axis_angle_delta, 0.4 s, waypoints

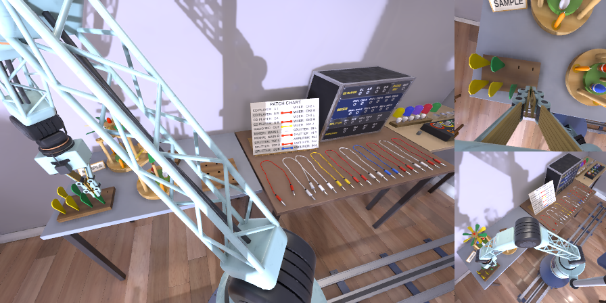R 769 125 108, -1 -2 -100, -54 -84 3, 1. Base. Camera 33 143 722, 48 -60 -64, -78 -62 0

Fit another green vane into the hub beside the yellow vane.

position: 0.0 0.0 0.3; rotation: 0.19 -0.98 -0.08 0.2; gripper: 0.0
base: 0.0 0.0 0.0
